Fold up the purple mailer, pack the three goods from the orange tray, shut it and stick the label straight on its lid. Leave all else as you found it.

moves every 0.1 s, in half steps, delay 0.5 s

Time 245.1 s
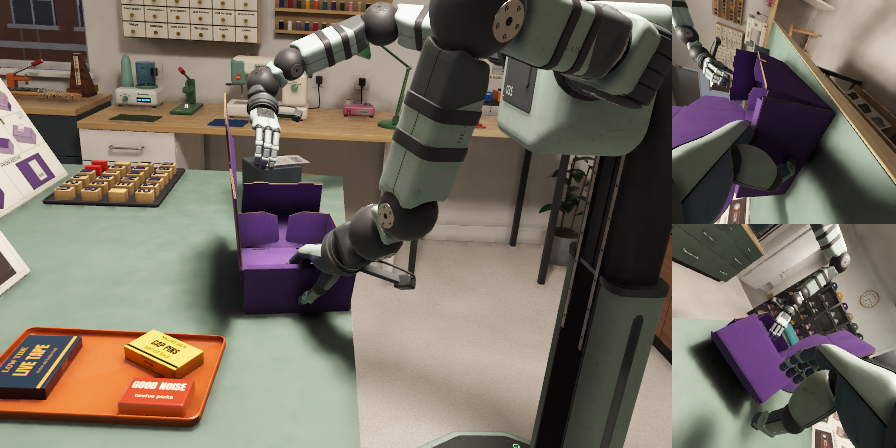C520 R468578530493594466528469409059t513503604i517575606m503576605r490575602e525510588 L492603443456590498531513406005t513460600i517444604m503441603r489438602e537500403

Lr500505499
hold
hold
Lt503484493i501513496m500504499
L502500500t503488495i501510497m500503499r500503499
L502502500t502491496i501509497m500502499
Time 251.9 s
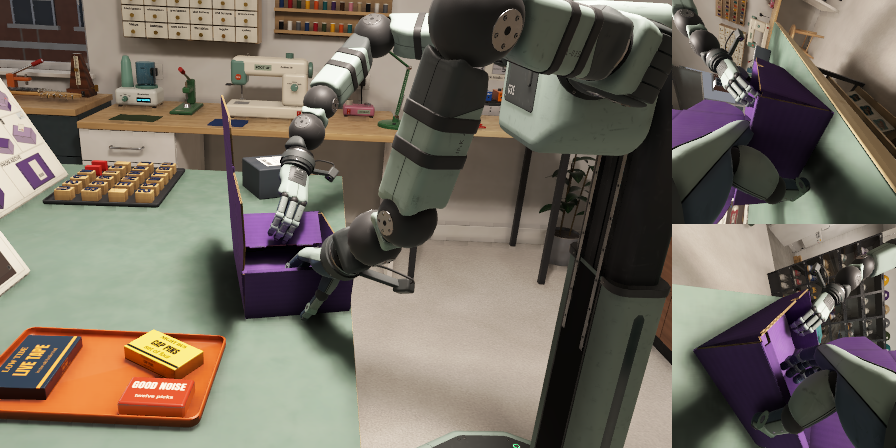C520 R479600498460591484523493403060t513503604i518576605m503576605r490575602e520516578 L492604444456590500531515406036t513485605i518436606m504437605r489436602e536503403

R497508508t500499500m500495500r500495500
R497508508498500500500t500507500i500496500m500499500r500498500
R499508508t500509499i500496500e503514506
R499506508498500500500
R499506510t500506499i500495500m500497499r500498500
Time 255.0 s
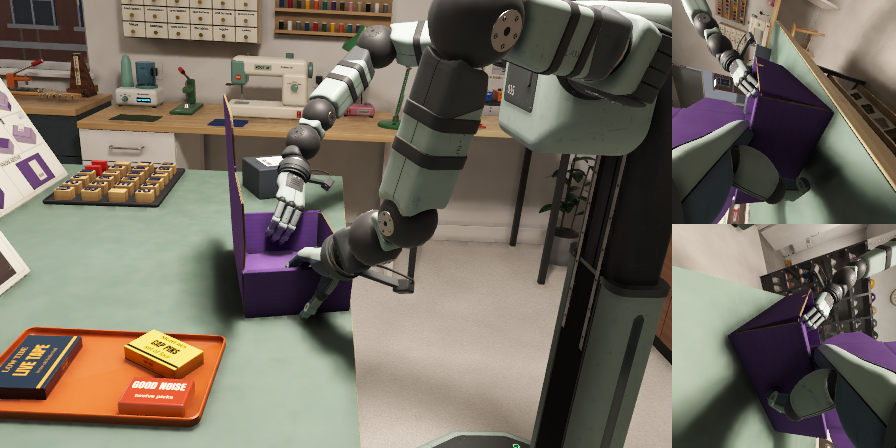C520 R478605504462590478524486404015t513530603i517557605m503557606r490558602e522522582 L492604444456590500531515406036t513485605i518436606m504437605r489436602e536503403

Rt503525487i500488496
Rt503526487m500490497r500498500
Rt503526486m500492497r500497500
Rt504526486i499490497m500491497
R503500492t503524487i499491497
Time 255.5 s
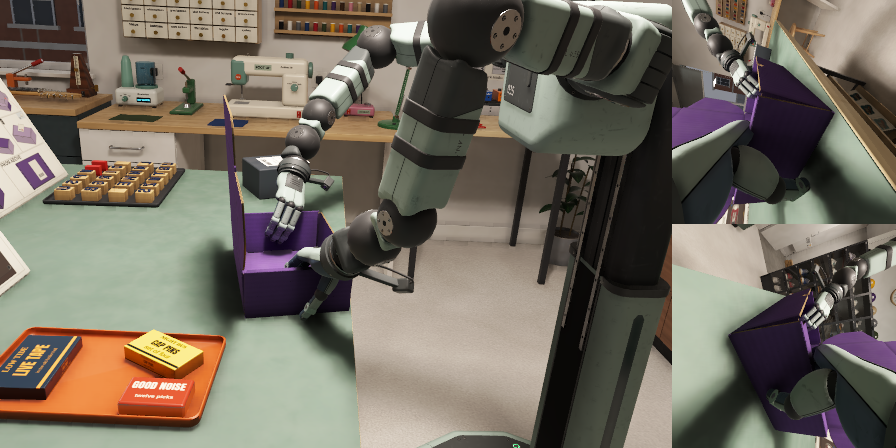C520 R477605504462590478523486404009t513532603i517553604m504554605r490555601e522522582 L492604444456590500531515406036t513485605i518436606m504437605r489436602e536503403

R503504492t503521489i499493497m501493497r500497499
R503510494t503519491i500494498
R503512494t503518492i500496499m501494498
R503516494500500500500t503517493m500495498r500499500
R503520494t502516493i500497499
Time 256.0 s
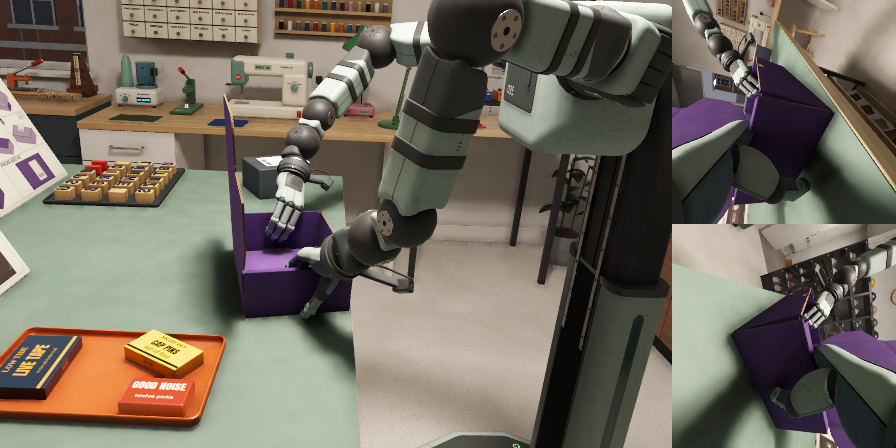C520 R477605505462590478523486404004t513534603i518550604m503551605r490553602e522522582 L492604444456590500531516406036t513485605i518436606m504437605r489436602e536503403

R503522494t503515493
R503524494t503515494i500494498r500498500
R503524494t503514494
R503526494i499495498
R503528494
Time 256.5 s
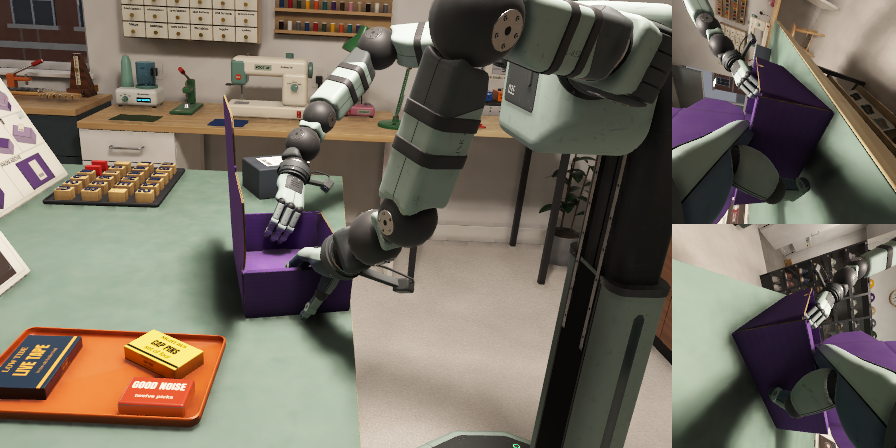C520 R477606505461589477523486404004t512534602i518551604m503551605r489553602e522523582 L492604444456590500531515406036t513485605i518436606m504437605r489436602e536503403

hold
hold
Rt502510497i500497499m500496499
Rt501503499i500499500m500499500r500499500
Rt500499500i500501500m500501500r500501500
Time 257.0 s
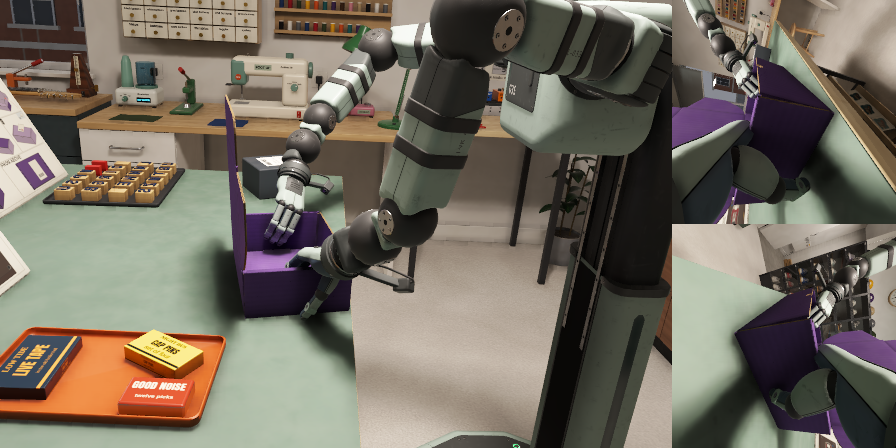C520 R477607504461589477523485404005t511534602i517550604m503551604r489553602e522523581 L492604444456590500532515406036t513485605i518436606m504437605r489436602e536503403

hold
Ri500502500m500502500r500502500
Rt501501499m500502500r500502500
Rt501498499i500504500m500504500r500504500
Rt501491500i500508501m500507500r500507500
Rt502485501i500511501m500509500r500508500
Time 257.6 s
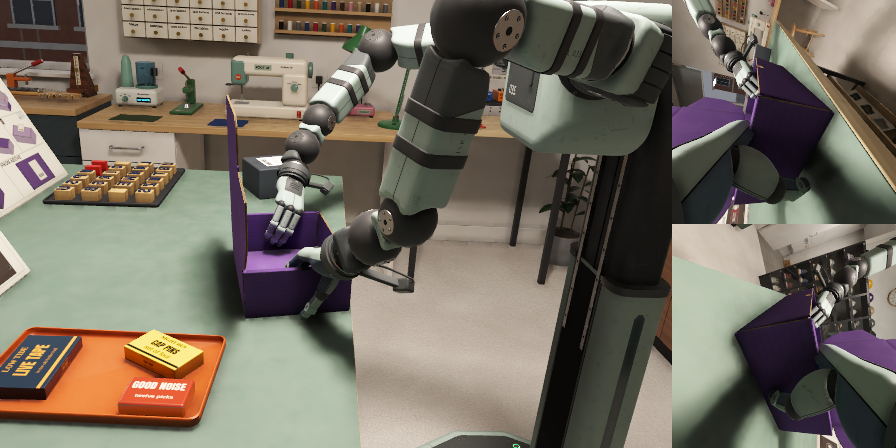C520 R477607504462589476524485404008t511531603i517551603m503552605r489554602e522524581 L492604444456590500532515406036t513485605i518436606m504437605r489436602e536503403

Rt502486502
Rt501492502i501505501m500504501
Ri501501501
hold
hold
